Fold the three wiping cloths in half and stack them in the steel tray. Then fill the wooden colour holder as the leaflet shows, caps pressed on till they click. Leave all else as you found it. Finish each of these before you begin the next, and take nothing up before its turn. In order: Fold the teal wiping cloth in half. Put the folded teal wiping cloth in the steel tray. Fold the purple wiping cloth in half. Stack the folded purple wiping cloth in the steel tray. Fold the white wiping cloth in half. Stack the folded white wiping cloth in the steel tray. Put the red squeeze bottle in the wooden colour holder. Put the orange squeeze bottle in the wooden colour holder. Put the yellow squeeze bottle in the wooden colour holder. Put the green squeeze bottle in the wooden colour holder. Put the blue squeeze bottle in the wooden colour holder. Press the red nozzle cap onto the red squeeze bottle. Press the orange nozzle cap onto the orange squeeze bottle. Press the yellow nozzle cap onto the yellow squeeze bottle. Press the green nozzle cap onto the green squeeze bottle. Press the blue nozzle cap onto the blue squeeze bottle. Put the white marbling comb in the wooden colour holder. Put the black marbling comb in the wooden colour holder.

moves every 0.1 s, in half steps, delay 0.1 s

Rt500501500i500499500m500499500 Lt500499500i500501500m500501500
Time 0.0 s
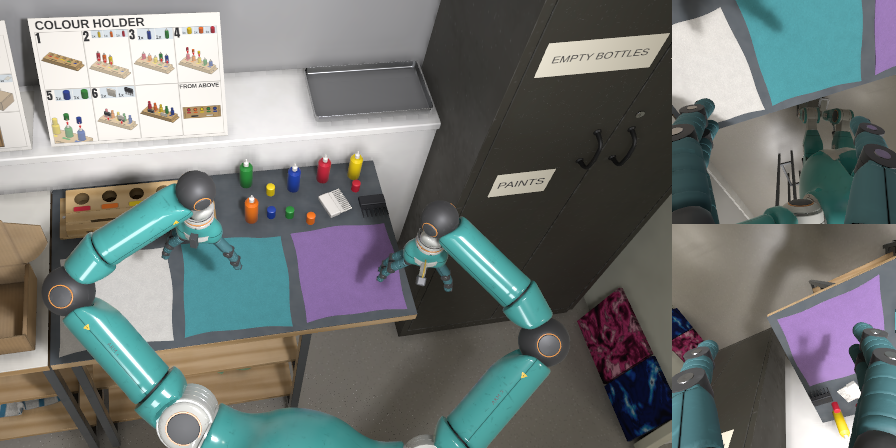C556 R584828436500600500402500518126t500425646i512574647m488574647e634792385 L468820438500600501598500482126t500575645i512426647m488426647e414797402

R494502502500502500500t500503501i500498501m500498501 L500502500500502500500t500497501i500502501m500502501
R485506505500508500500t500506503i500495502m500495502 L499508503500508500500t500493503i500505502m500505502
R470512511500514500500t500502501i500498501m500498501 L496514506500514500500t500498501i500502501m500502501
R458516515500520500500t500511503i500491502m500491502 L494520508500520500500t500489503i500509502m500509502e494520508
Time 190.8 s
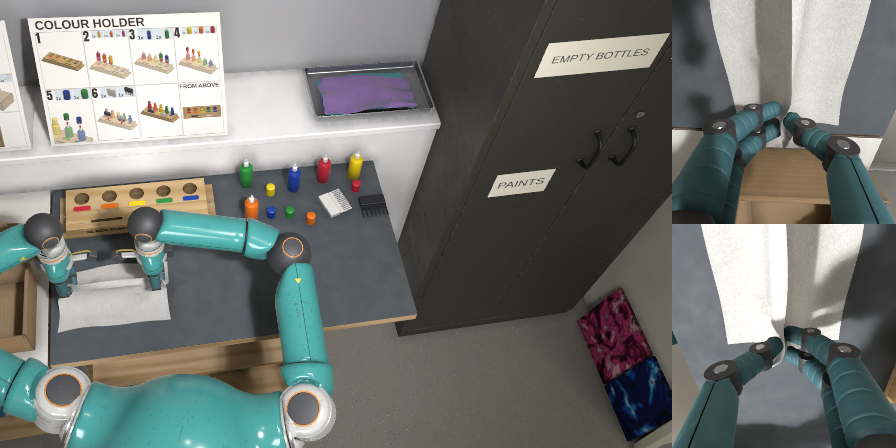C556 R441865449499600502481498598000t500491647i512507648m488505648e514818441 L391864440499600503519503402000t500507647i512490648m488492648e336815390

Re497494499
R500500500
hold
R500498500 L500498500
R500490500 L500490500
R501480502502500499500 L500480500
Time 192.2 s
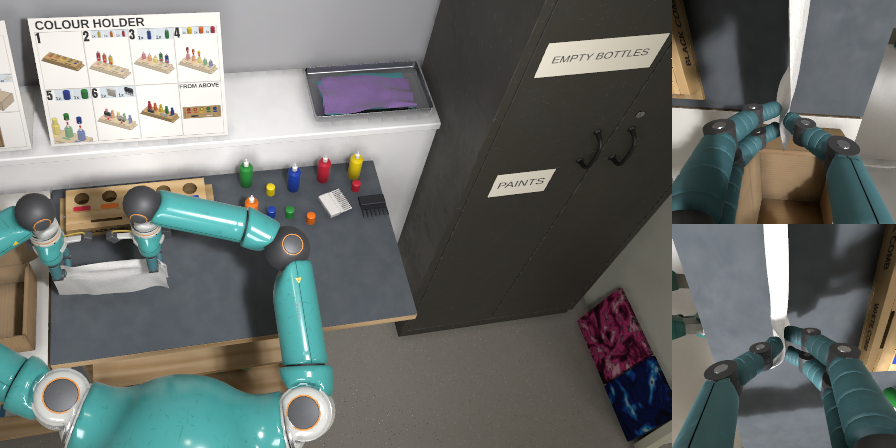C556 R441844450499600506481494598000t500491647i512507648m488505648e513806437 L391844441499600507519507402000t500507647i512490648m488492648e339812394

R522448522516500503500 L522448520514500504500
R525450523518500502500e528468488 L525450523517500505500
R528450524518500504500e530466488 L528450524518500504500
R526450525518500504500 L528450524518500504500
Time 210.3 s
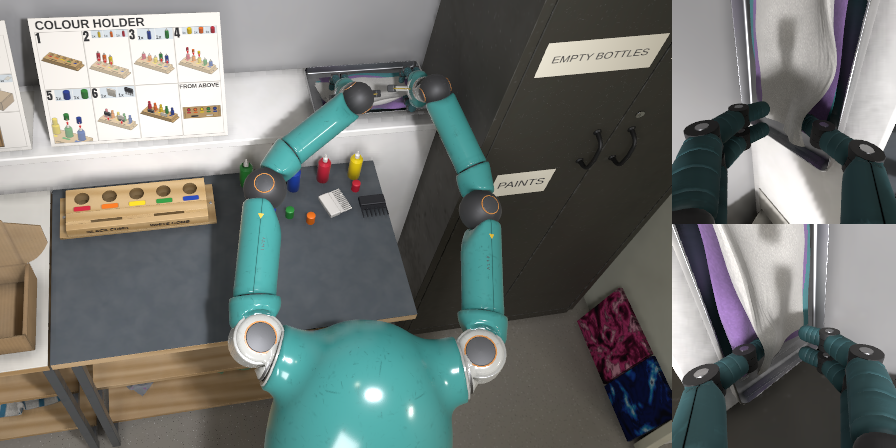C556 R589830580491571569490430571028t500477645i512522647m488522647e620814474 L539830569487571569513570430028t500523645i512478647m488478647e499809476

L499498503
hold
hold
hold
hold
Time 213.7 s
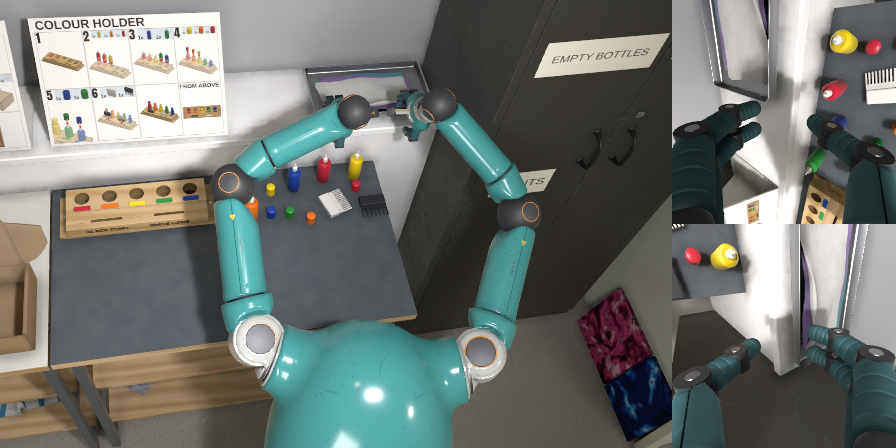C556 R584820545489581557485442580045t500468645i512530647m488530647e640808468 L536821538490581558518559422045t500531645i512470647m488470647e482801470

R517498464493500498500 L502512489507482485500
R518500460494500500500 L500514489507480483500t500501500i500499500m500499500
R519500457494500500500 L500516489506478481500
R521498457493500498500i500501500m500501500 L502516489508478480500t500501500i500499500m500499500
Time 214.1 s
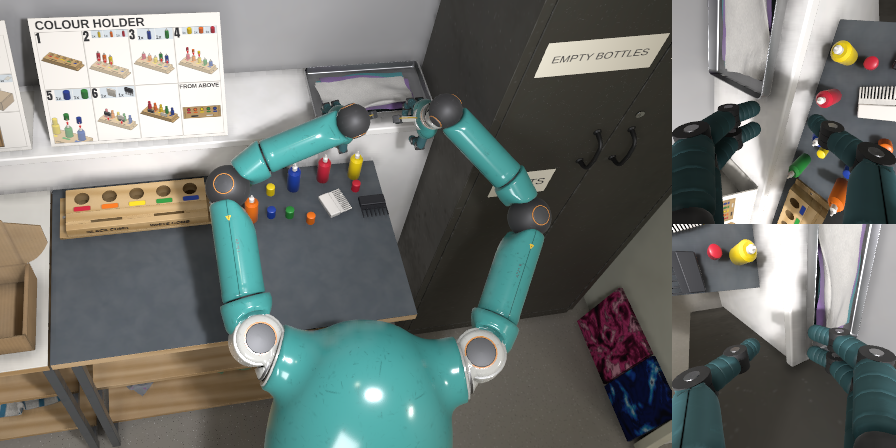C556 R588820538490583554484445582046t500468645i512531647m488531647e645806465 L536823535490579561535560428046t500532645i512469647m488469647e480803470

R521498457493500498500 L502516489508478480500i500499500m500499500
R519498457493500498500t500499500 L502514489506478481500t500501500i500499500m500499500
R519498457493500498500 L502516489507478483500i500499500m500499500
R519498457493500498500 L502516487507478483500t500501500i500499500m500499500
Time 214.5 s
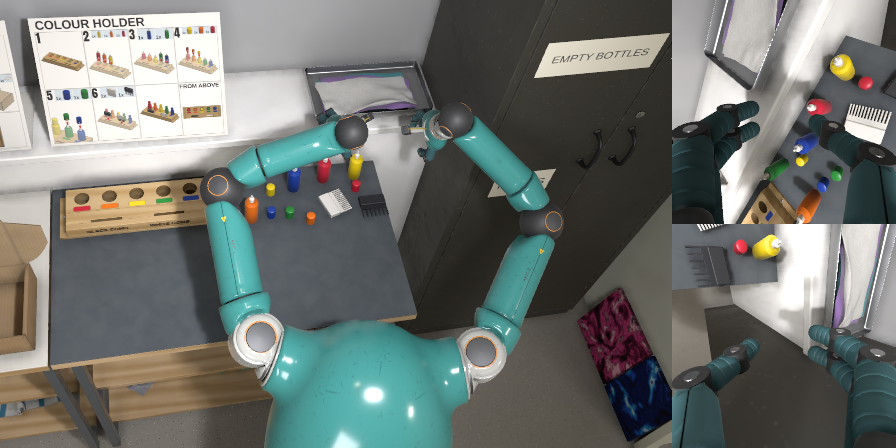C556 R592820528491586550484449584047t500467645i512532647m488532647e651806462 L537826533491577564556557439048t500533645i512468647m488468647e477805471

R519500457491500499500 L502514487507478483500t500501500m500499500
R521500457491500499500t500499500i500501500m500501500 L500516489508478480500t500501500i500499500m500499500
R519500457493500498500e523492481 L501518491508478480500
R520500459493500498500 L501520491507478483500
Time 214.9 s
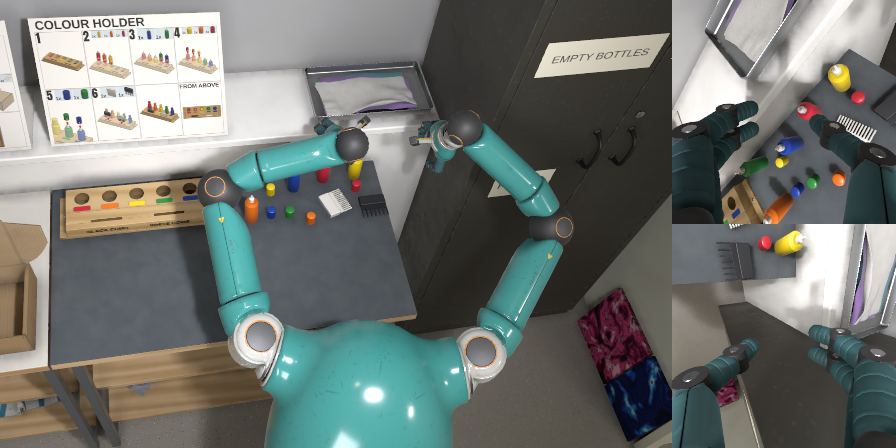C556 R597819519491589546483454587048t500467645i512532647m488532647e656806459 L537830530491574567572551453050t500534645i512467647m488467647e475808471

R522500459493500498500i500501500m500501500 L502520493507478483500
R522504459493500498500t500499500i500501500m500501500 L501524496506478481500t500501500i500499500m500499500
R520504461493500498500 L501526496506478481500
R520504461491500499500i500501500m500501500 L501526496509478482500
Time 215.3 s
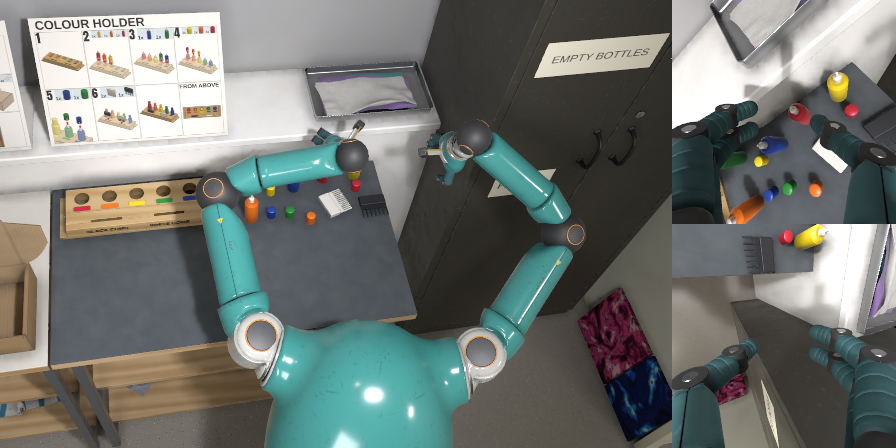C556 R601820509493591542483458589050t500466645i512533647m488533647e662805455 L537834529490572569585542469050t500534645i512467647m488467647e474811472

R522506460491500499500e525492474 L501528497509478482500
R522508460493500498500e527486467 L501530502506478481500
R520508461493500498500e524492472 L501532502506478481500
R521508463491500499500t500499500i500501500m500501500 L501532502509478482500
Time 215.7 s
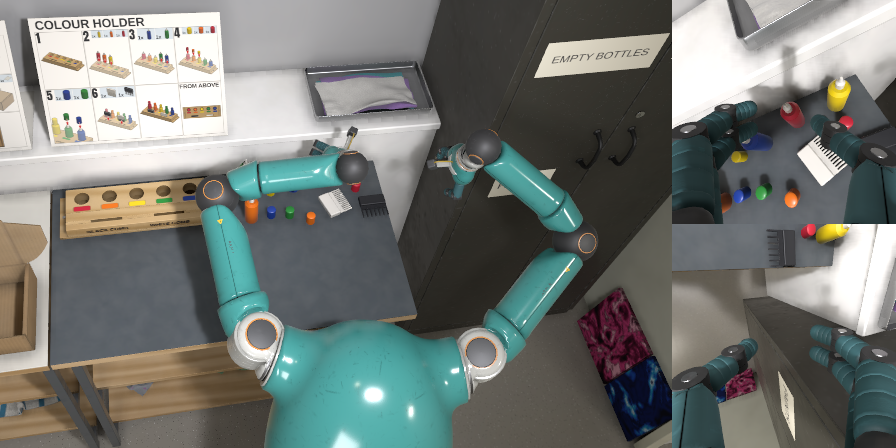C556 R606821500494593537482463591051t500466645i512533647m488533647e667804450 L537840529488569571594530487051t500535645i512466647m488466647e474815473

R521508463491500499500 L501534502509478482500
R523510462493500498500i500501500m500501500 L501536502507478483500
R523510462493500498500t500499500 L501532502507478483500
R523508462493500498500 L501532502507478483500
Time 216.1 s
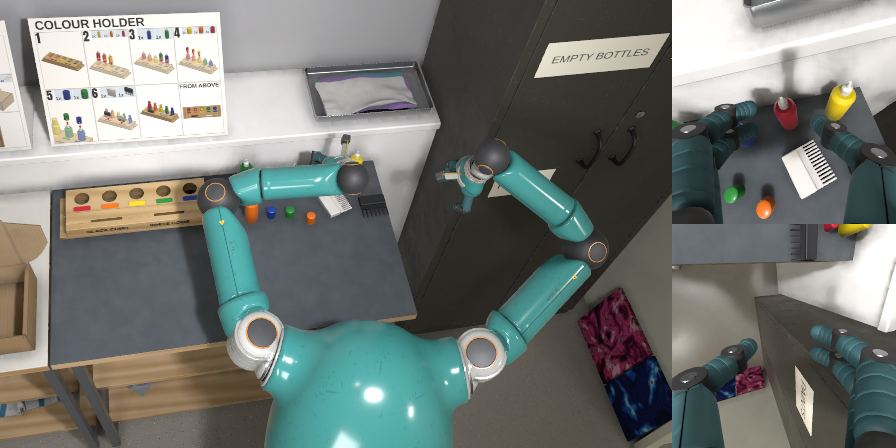C556 R611823492494595531482468593052t500465645i512534647m488534647e672804445 L537848529485566573598517505051t500535645i512466647m488466647e475820475

R520506466494500500500 L501530502507482483500
R515506471494500500500 L501526502505484485500
R512506479 L501518502505488490500
R509504484496500499500 L501514502504492492500
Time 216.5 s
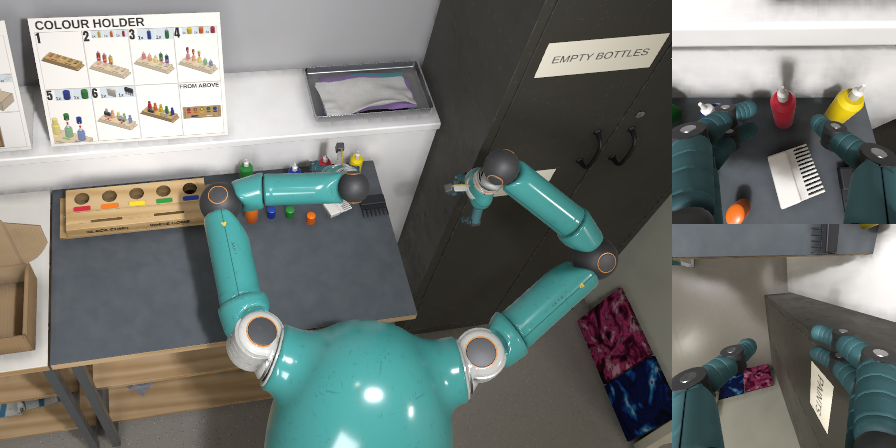C556 R615825484495596527482472594053t500464645i512534647m488534647e676805440 L537854530483565574598504520051t500535645i512466647m488466647e475826476

hold
L500500500500498500500
R500500500 L498500501
hold
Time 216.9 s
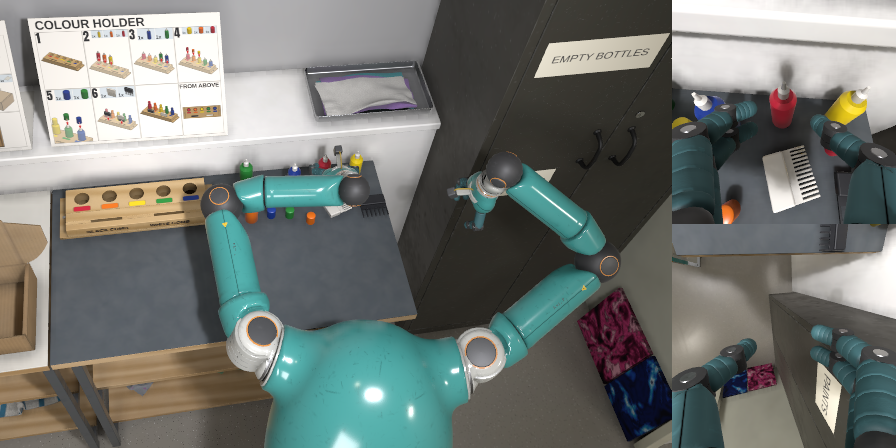C556 R616825482495597525482474595053t500464645i512534647m488534647e677806439 L538856530482564575597500523051t500535645i512466647m488466647e476827476

hold
L500500500
L501502502
L499504504
L498508507t500499500i500501500m500501500
L496512512
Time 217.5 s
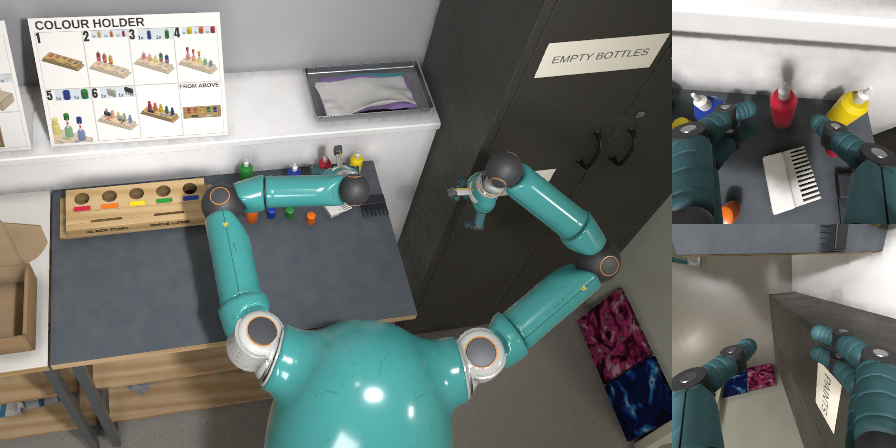C556 R616825482495597525482474595053t500464645i512534647m488534647e677806439 L537856530482564574597500524051t500535645i512466647m488466647e476827476

L495514517t500498500i500502500m500502500
L496516518t500494499i500505499m500504499
L496518518t500498500i500502500m500501500
L496520518t500495499i500504499m500504499
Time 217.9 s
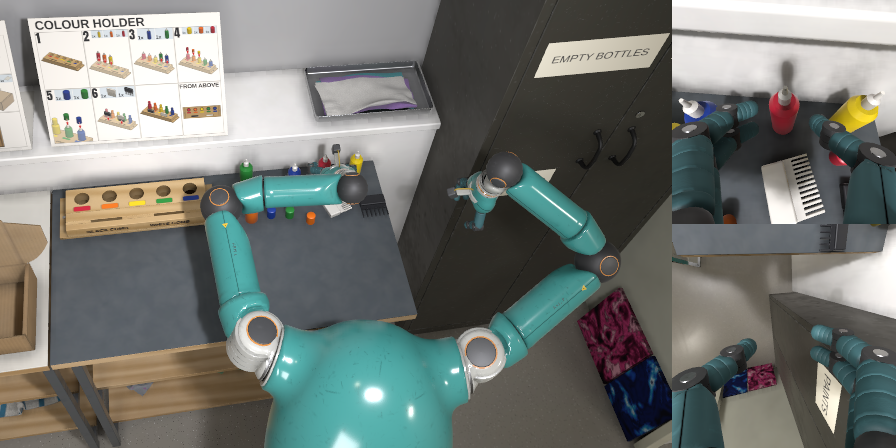C556 R616825482495597525482474595053t500464645i512534647m488534647e677806439 L536859534481564574597501524047t500533645i512468647m488468646e475829476

L496518518t500501500i500500501m500501500
L495516517
L496514512t500501501
L497510510
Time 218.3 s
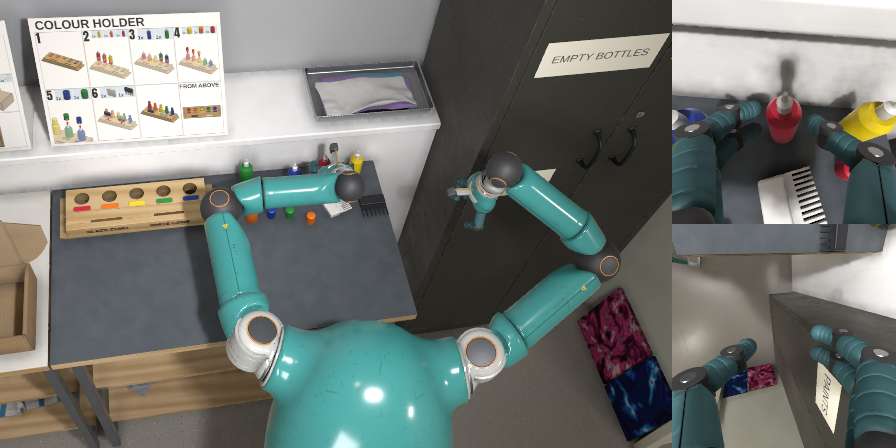C556 R616825482495597525482474595053t500464645i512534647m488534647e677806439 L535863538481564574597501524043t500531645i512470647m488470646e475831476

L500504506
Li500500499
hold
hold
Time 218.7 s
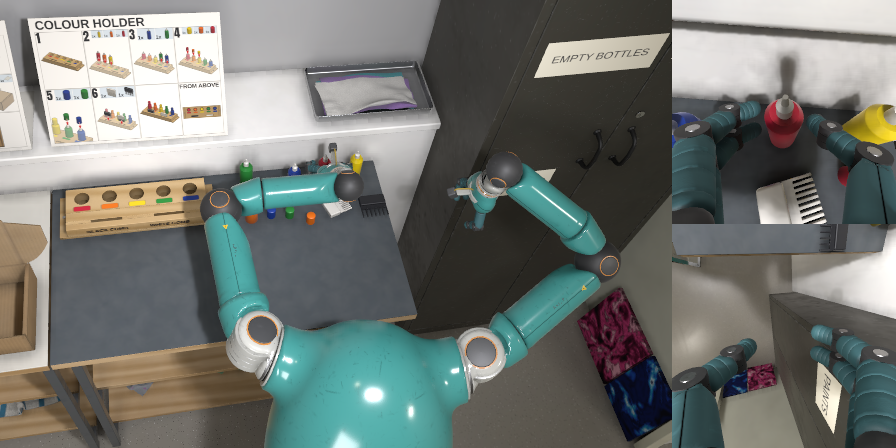C556 R616825482495597525482474595053t500464645i512534647m488534647e677806439 L535865539481564574597501524044t500531646i512470646m488470646e475832476

Lt500491500i500509500m500508501
Lt500488500i500511501m500511501
Lt500496500i500507500m500507500
Lt500497499i500502499m500502499
Lt500493497i500503498m500504498
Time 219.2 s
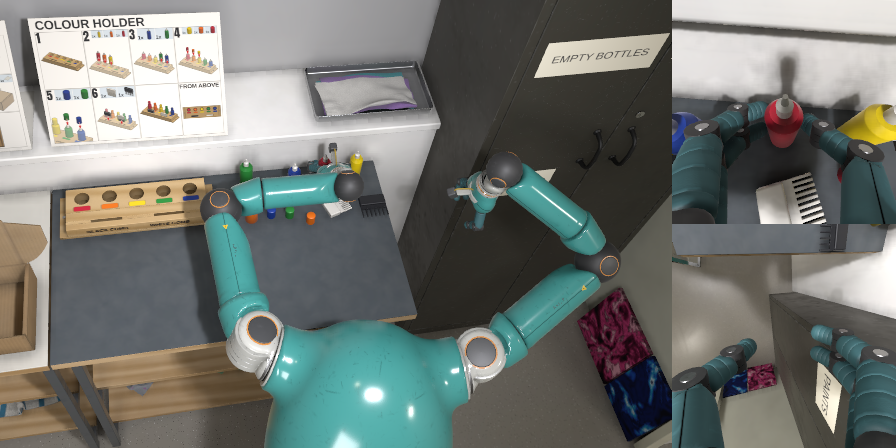C556 R616825482495597525482474595053t500464645i512534647m488534647e677806439 L535864539481564574597501524030t500524646i512477647m488477647e475832476

Lt500488496i500505498m500506498
Lm500507498
Lt500490497i500507498m500509498
Li500508498
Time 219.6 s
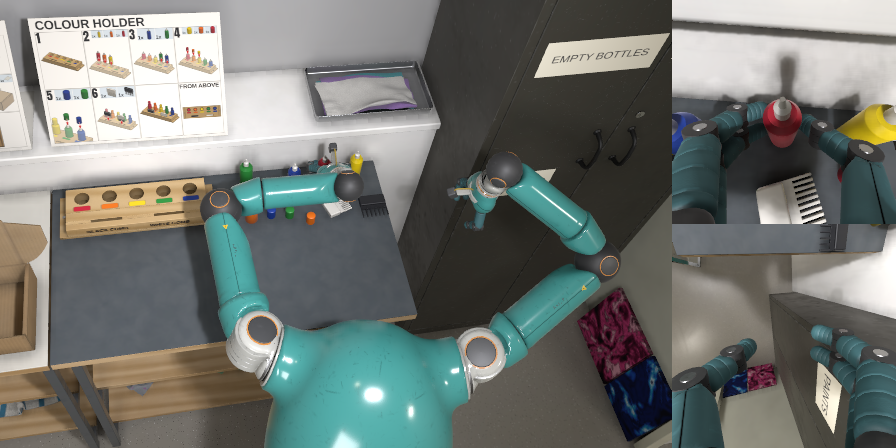C556 R616825482495597525482474595053t500464645i512534647m488534647e677806439 L535865539481564574597501524028t500522645i512477646m488477646e475832476

hold
hold
L500486500
L499470498
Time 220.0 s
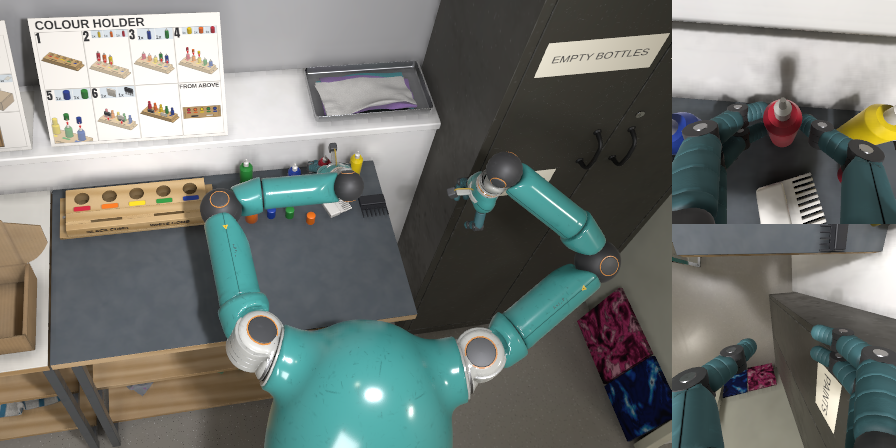C556 R616825482495597525482474595053t500464645i512534647m488534647e677806439 L535864539481564574597501524027t500522645i512478646m488477647e475832476

L499450498
L501438497
L501422497
L499416496
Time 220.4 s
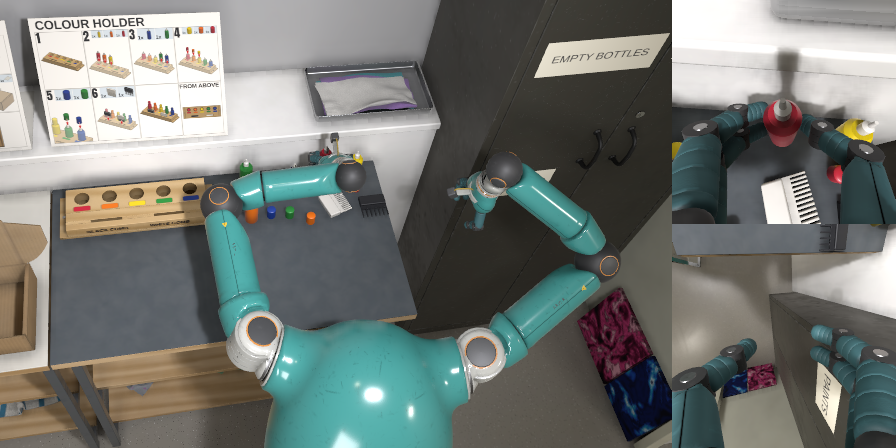C556 R616825482495597525482474595053t500464645i512534647m488534647e677806439 L535853538482564574597501524027t500522645i512478646m488477647e476827476

L489420493
L478432491500498500500
L460450489500496500500
L444466486500494500500
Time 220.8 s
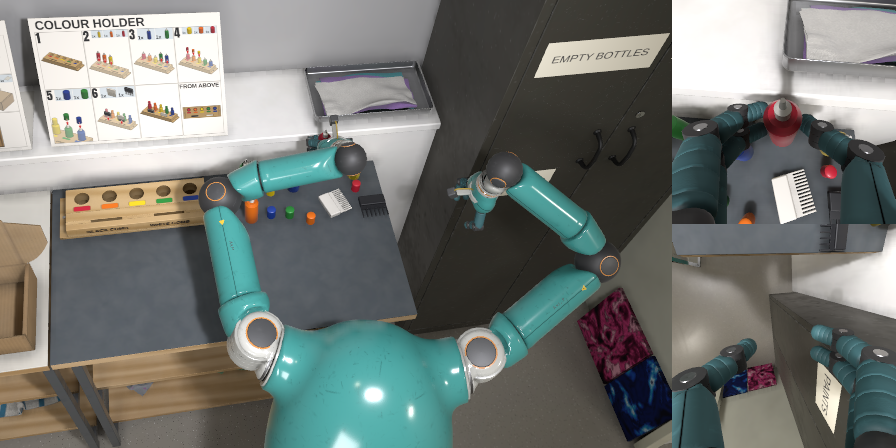C556 R616825482495597525482474595053t500464645i512534647m488534647e677806439 L532836537481564574597500525027t500522645i512478646m488477647e475819474

L428484483500494500500
L417494480500494500500
L412498480500492500500
L412498480499492498500
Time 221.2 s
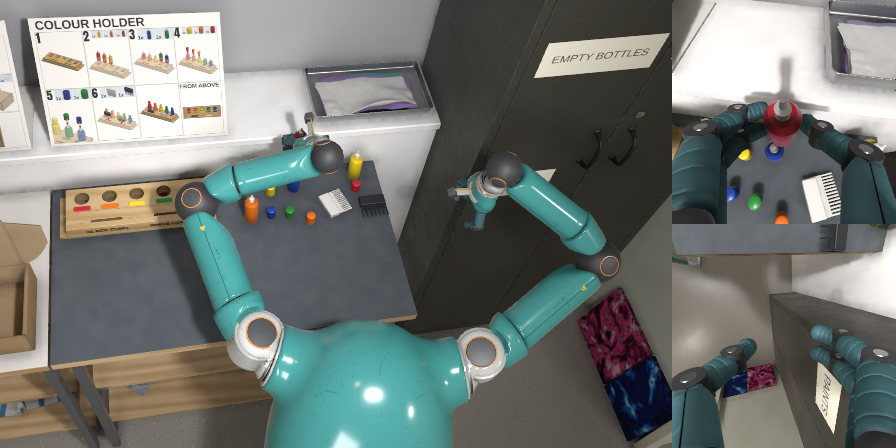C556 R616825482495597525482474595053t500464645i512534647m488534647e677806439 L515833532478564573596500529027t500522645i512478646m488477647e463817469

L412500480499492498500
L412500480500492500500
L412498478498492501500e438494445
L412500480498492501500e439496441
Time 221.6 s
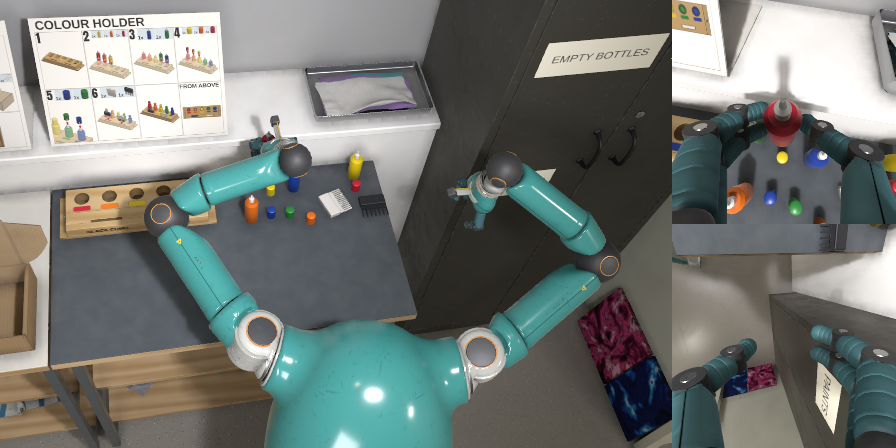C556 R616825482495597525482474595053t500464645i512534647m488534647e677806439 L496833528473564572594500535027t500522645i512478646m488477647e448818459

L412500480500492500500e445500441
L412502480500492500500e445500434
L411502482498492501500e451496432
L411502482498494501500
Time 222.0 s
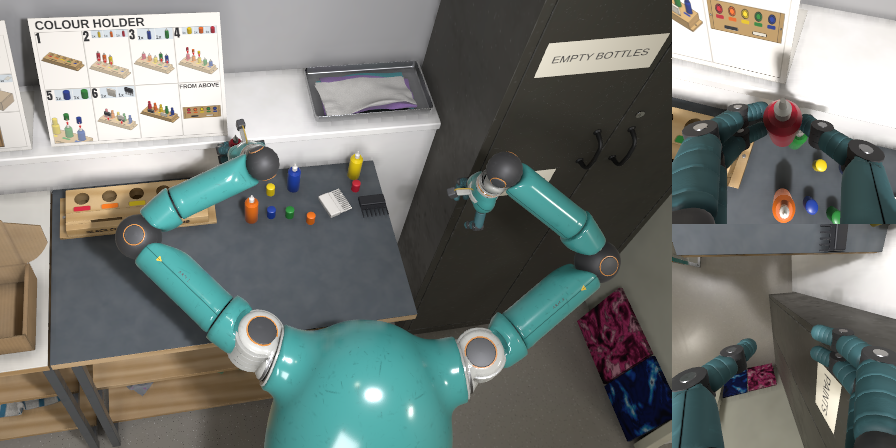C556 R616825482495597525482474595053t500464645i512534647m488534647e677806439 L476833523469564570592500540027t500522645i512478646m488477647e436817446

L413502482499494498500
L413506482499492498500
L411506480500492500500
L411506482500494500500
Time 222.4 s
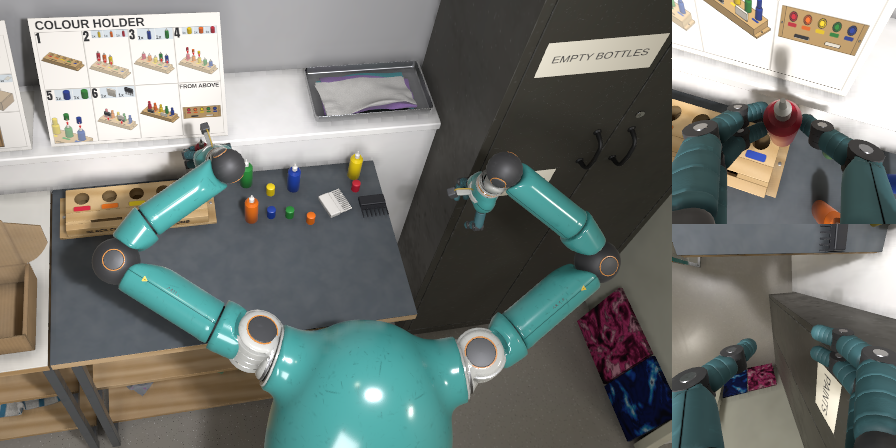C556 R616825482495597525482474595053t500464645i512534647m488534647e677806439 L457834518466565568589500545027t500522645i512478646m488477647e427816430

L411508482498494501500
L411510482498492501500
L411510482500492500500
L414508484500494500500
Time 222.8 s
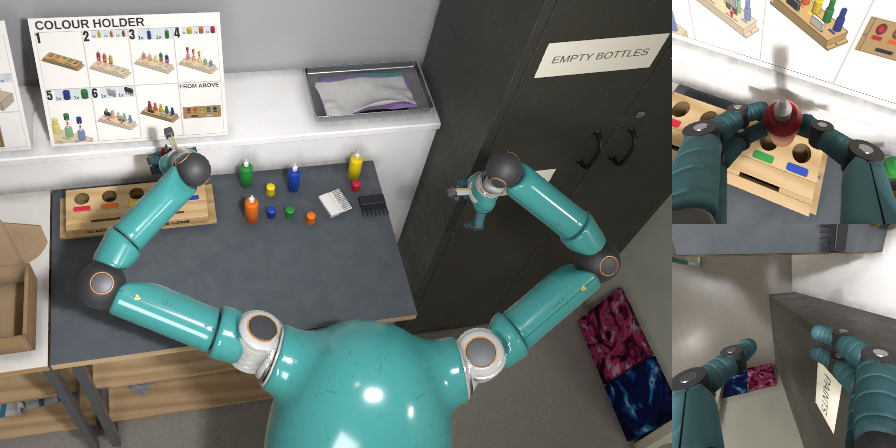C556 R616825482495597525482474595053t500464645i512534647m488534647e677806439 L437836514462565566587501549027t500522645i512478646m488477647e423814415

L411508482498494501500
L414510484498494501500e496498459
L412508484500494500500
L411508482500494500500
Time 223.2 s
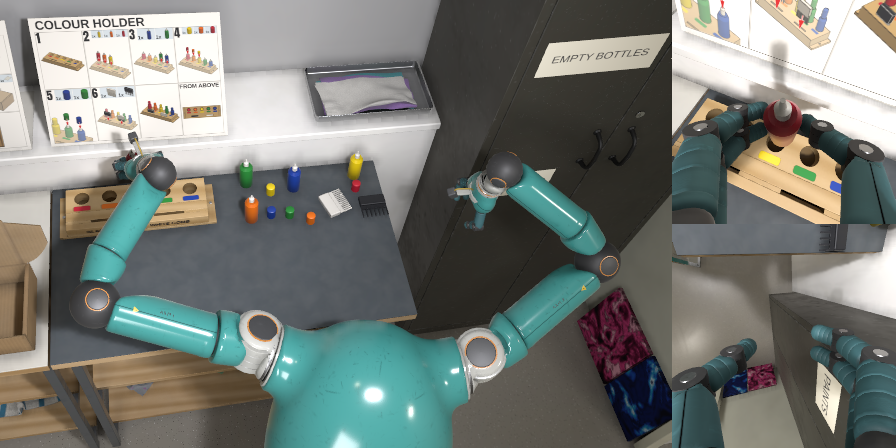C556 R616825482495597525482474595053t500464645i512534647m488534647e677806439 L418838510459566563585502553027t500522645i512478646m488477647e422813404

L411510482498492501500
L414510484498492501500
L420518483500494500500
L426530483500496500500e499504485
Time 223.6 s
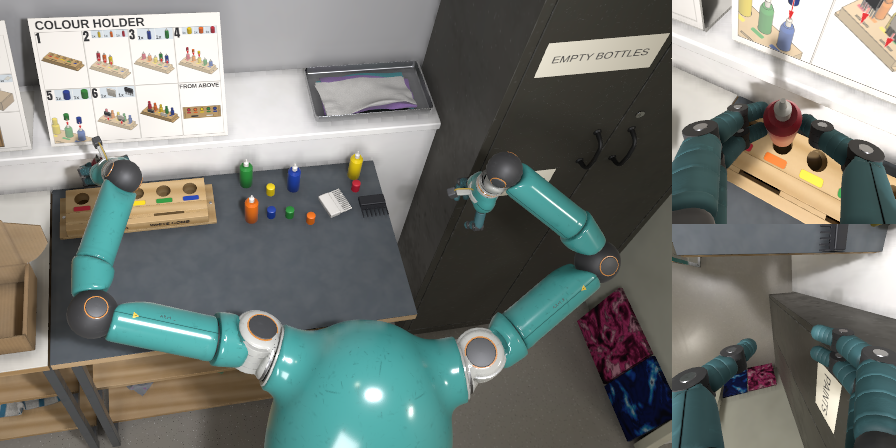C556 R616825482495597525482474595053t500464645i512534647m488534647e677806439 L398840506456566561582502557027t500522645i512478646m488477647e423812398

L445542488
L464550494500498500500
L475546496
L484532497
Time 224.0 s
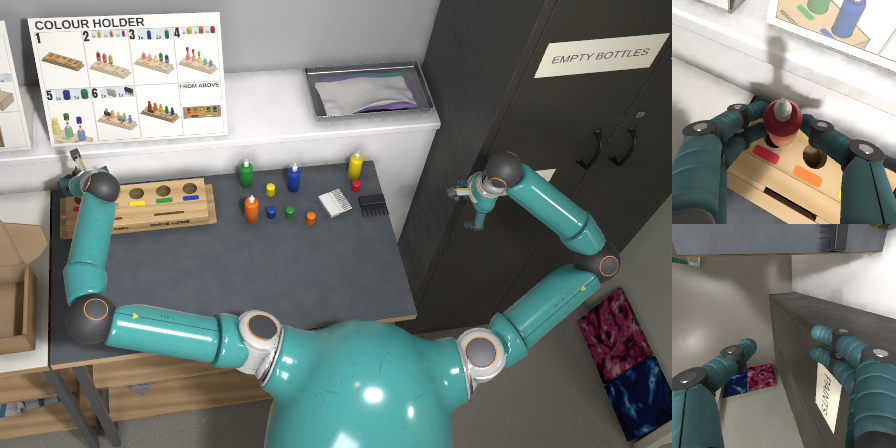C556 R616825482495597525482474595053t500464645i512534647m488534647e677806439 L387850504455567560581502558027t500522645i512478646m488477647e423812396

L492516496
hold
hold
hold
L500500500
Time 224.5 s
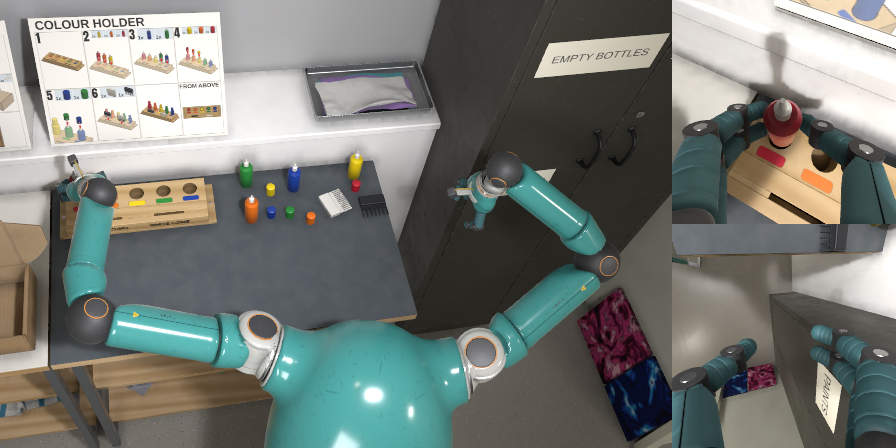C556 R616825482495597525482474595053t500464645i512534647m488534647e677806439 L386853503455567560581502558027t500522645i512478646m488477647e423812396

L500502500
L497504499
L497506499497500499500
L499506498
L500508500
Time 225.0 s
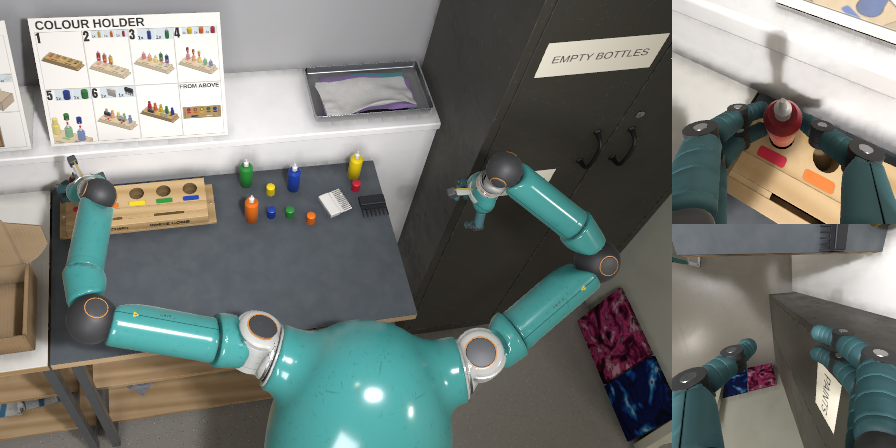C556 R616825482495597525482474595053t500464645i512534647m488534647e677806439 L385854503455567559581502558027t500522645i512478646m488477647e423812396

L500510500
L500510500
L500508500
L500506500
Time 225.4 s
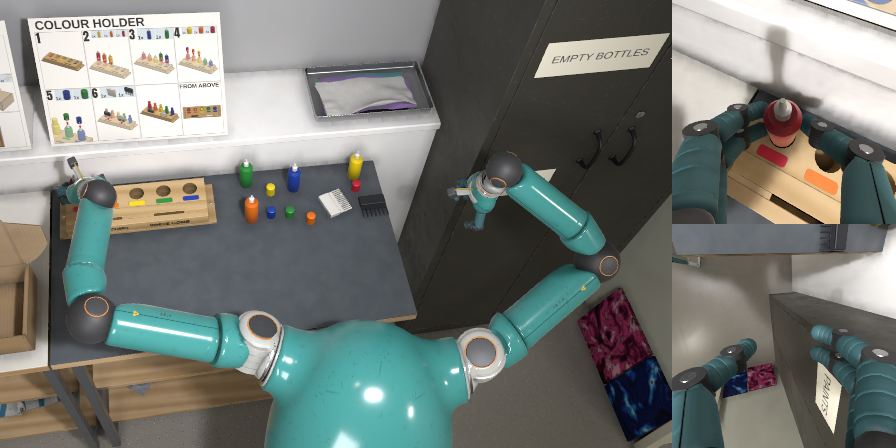C556 R616825482495597525482474595053t500464645i512534647m488534647e677806439 L385856503456568559581502558027t500522645i512478646m488477647e423812396

L502506499
hold
Lm500509497
hold
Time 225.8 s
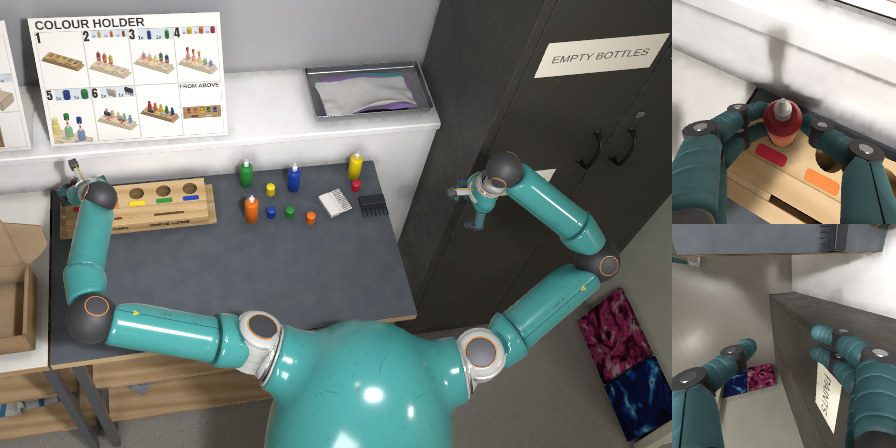C556 R616825482495597525482474595053t500464645i512534647m488534647e677806439 L386857503456568559581503558027t500522645i512478646m488477647e423812396

hold
L500502500
L500504500
L500506500
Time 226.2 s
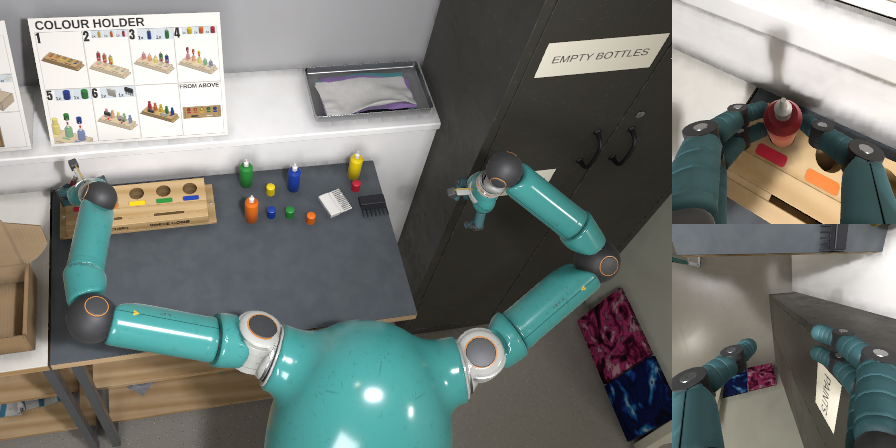C556 R616825482495597525482474595053t500464645i512534647m488534647e677806439 L385857503456567559581502558027t500522645i512478646m488477646e423812396

L500508500
L500510500
L500512500
L500512500
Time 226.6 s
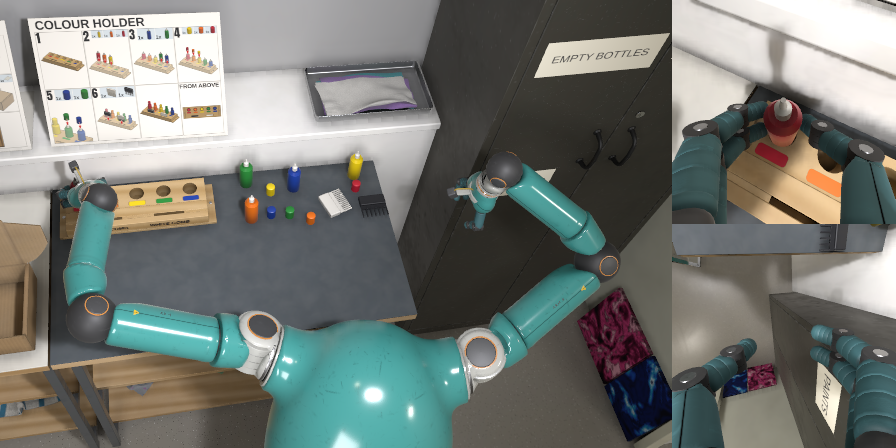C556 R616825482495597525482474595053t500464645i512534647m488534647e677806439 L385859503456568559581502558027t500522645i512478646m488477646e423812396

L500512500
L500510500
L500510500
L502508499
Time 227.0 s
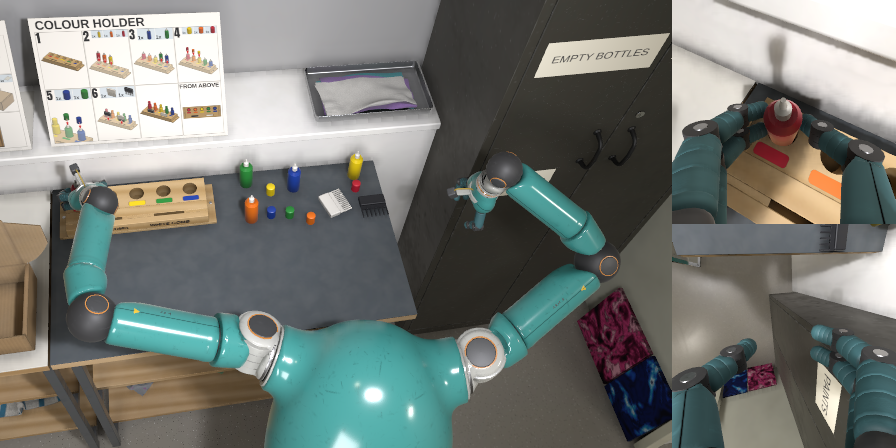C556 R616825482495597525482474595053t500464645i512534647m488534647e677806439 L385861503456567559581502558027t500522645i512478646m488477646e423812397

L502504499
L499504498
hold
hold
L500502500
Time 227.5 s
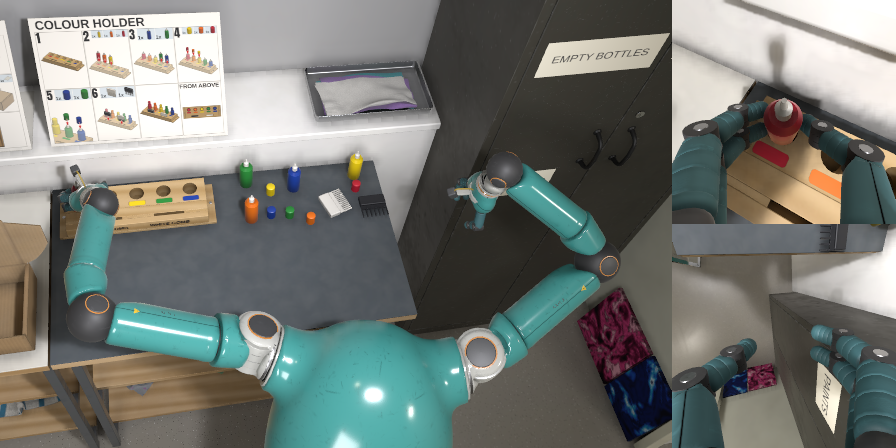C556 R616825482495597525482474595053t500464645i512534647m488534647e677806439 L386862503456567559581502558027t500522645i512478646m488477646e423812396

L498500501t500493498i500505499m500507498
Lt500498500i500502500m500502500
L500500500t500501500i500499500m500499500
Lt500502500i500498500m500498500
Lt500503500i500497500m500497500
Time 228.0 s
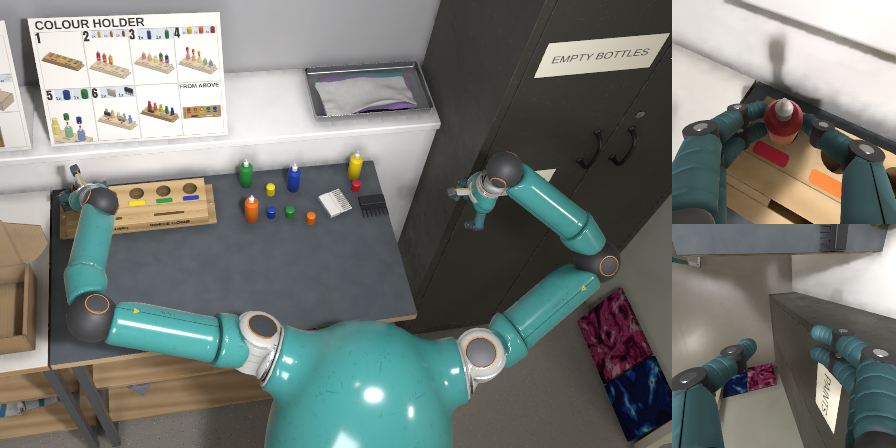C556 R616825482495597525482474595053t500464645i512534647m488534647e677806439 L385862503456568559581503558031t500524645i512477646m488476647e423812397

Lt500504500i500496500m500496500
Lt500508500i500493500m500493500
hold
Li500495500
hold
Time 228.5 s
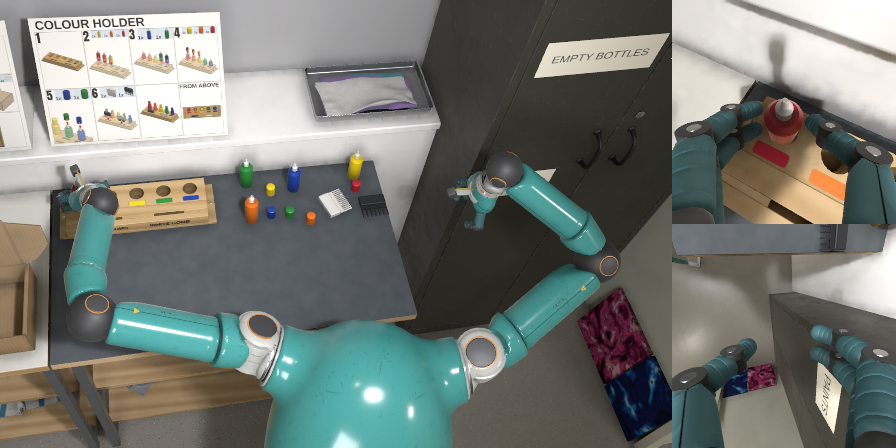C556 R616825482495597525482474595053t500464645i512534647m488534647e677806439 L385862503456568559581502558044t500531646i512471646m488470647e423812397

Lt500501500
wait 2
L504490494
L509476488t500502500i500498500m500498500e500502483
L514460480e502500474
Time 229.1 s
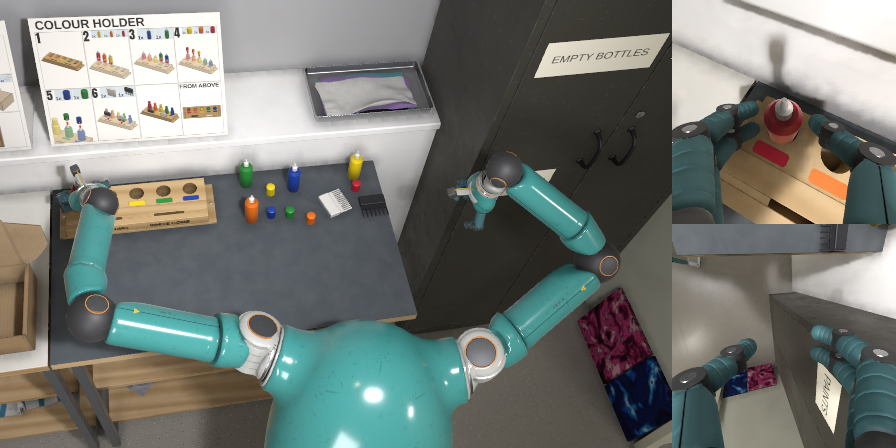C556 R616825482495597525482474595053t500464645i512534647m488534647e677806439 L386861503456568559581503558048t500533645i512468646m488468647e423812396

L520450474e504496469
L534452475500506500500
L546460480502514499500
L561472487502522499500
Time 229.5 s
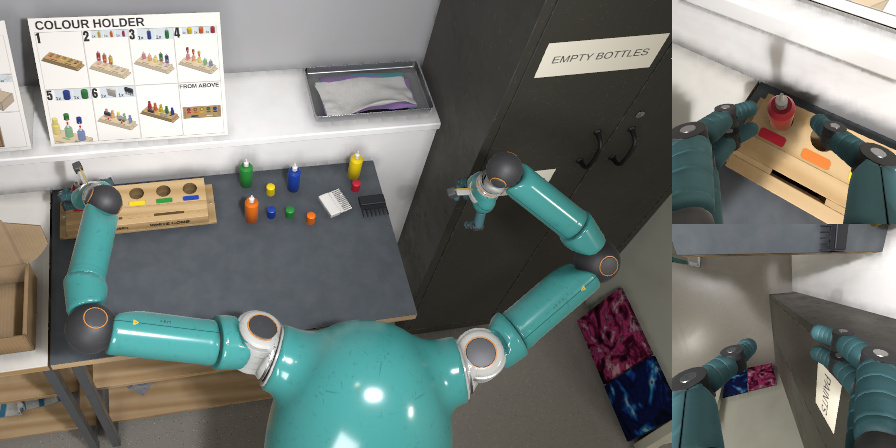C556 R616825482495597525482474595053t500464645i512534647m488534647e677806439 L391852498456567560582503557051t500535645i512467646m488467647e423811389

L572484494502526499500
L578490498501528497500e502506476
L576492499503530497500
L576492499504530499500
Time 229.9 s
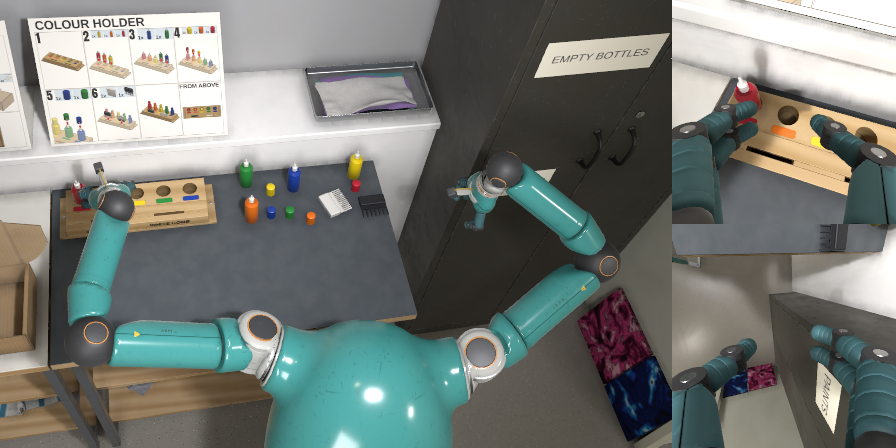C556 R616825482495597525482474595053t500464645i512534647m488534647e677806439 L406847496468567567591502541051t500535645i512467646m488467647e425811383

L575492497502530499500
L578492498502530499500
L577492496502528499500e497512492
L575496497502528499500
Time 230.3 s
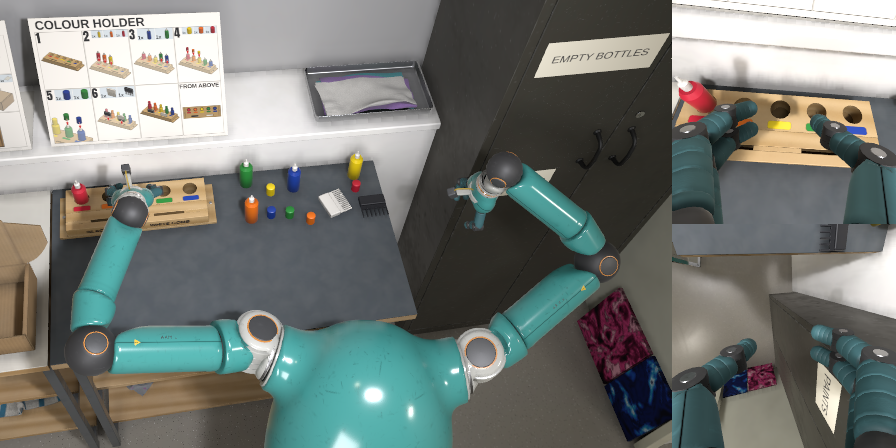C556 R616825482495597525482474595053t500464645i512534647m488534647e677806439 L424846496485566574598501519051t500535645i512467646m488467647e425811379

L578500498501528497500
L578504500501526497500
L580506499502526499500
L580512498502526499500e496506512
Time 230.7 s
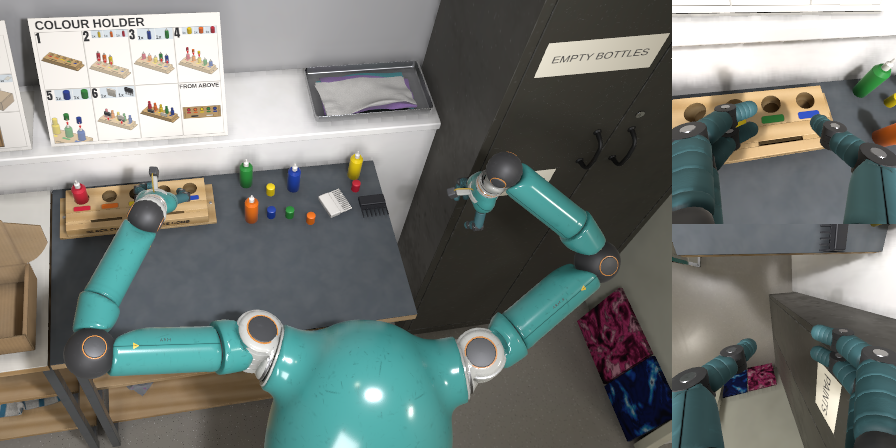C556 R616825482495597525482474595053t500464645i512534647m488534647e677806439 L441846496501565576600500499051t500535645i512467646m488467647e425813379

L580514498502524499500e493508517
L582518499500522500500e493504524
L583520501500522500500e493502530
L582522499499522498500
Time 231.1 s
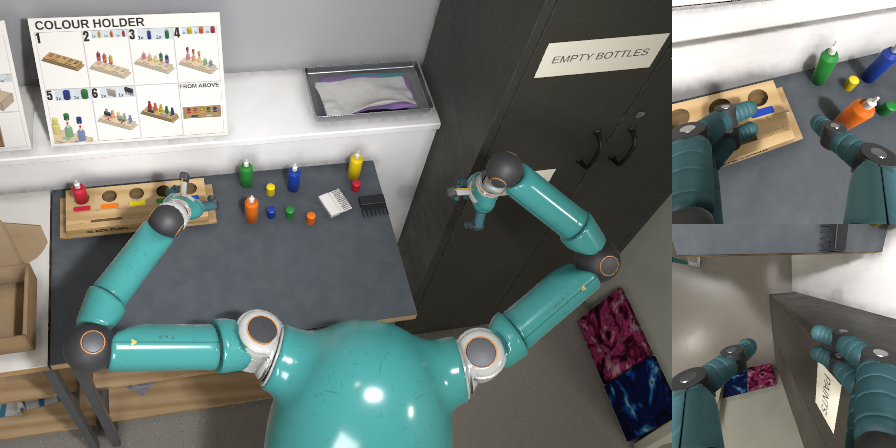C556 R616825482495597525482474595053t500464645i512534647m488534647e677806439 L459849496514564575598501481051t500535645i512467646m488467647e424814383

L582520497499522498500
L576518499500520500500
L563516499500516500500
L549514500500512500500
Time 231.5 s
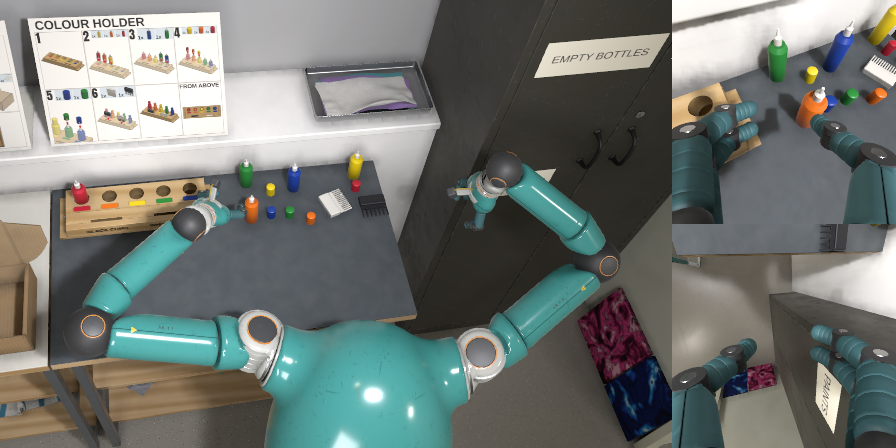C556 R616825482495597525482474595053t500464645i512534647m488534647e677806439 L477853496526564572594500466051t500535645i512467646m488467647e422814391

L534508499500510500500
L516504498
hold
hold
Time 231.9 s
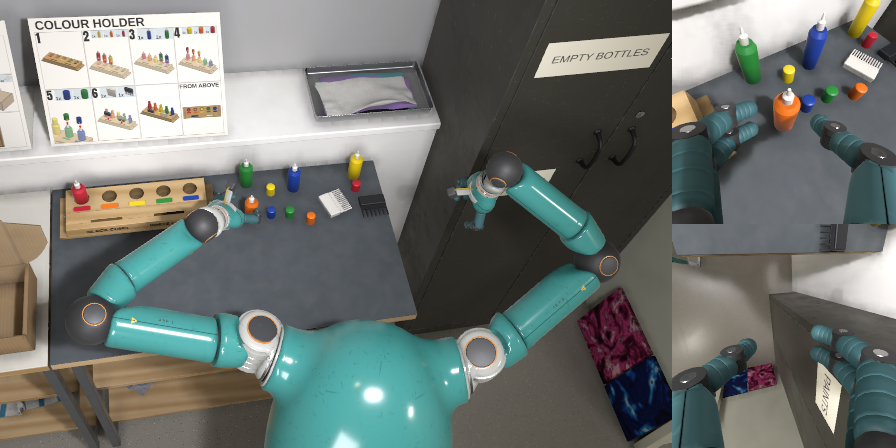C556 R616825482495597525482474595053t500464645i512534647m488534647e677806439 L485855495531564570591500459051t500535645i512467646m488467647e422814396

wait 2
L501502504
L504506505t500499500m500501500
L505512507i500501500
L505514509i500500501
